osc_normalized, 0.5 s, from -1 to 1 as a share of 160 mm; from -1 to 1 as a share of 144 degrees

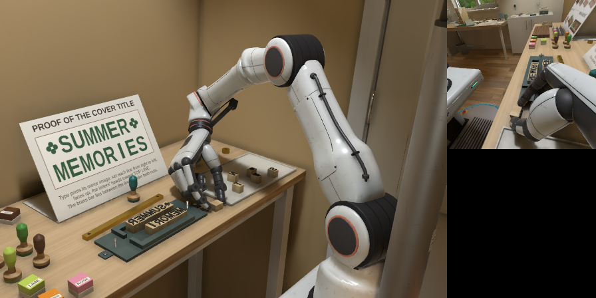R 468 -42 21, -64 4 -77, 3 100 3, 14, tips 22 42 176, 22 92 179, 9 62 106, -14 57 94, -30 56 85. Base. Camera -209 731 571, 60 -71 -37, -75 -66 5

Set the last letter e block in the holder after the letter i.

[0.000, 0.000, -0.005, 0.000, 0.000, 0.000, 0.89, 0.003, 0.017, -0.003, 0.006, -0.028, -0.002, 0.000, 0.000, 0.000, 0.000, 0.000, 0.000, 0.000, 0.000, 0.000, 0.000, 0.000, 0.000]
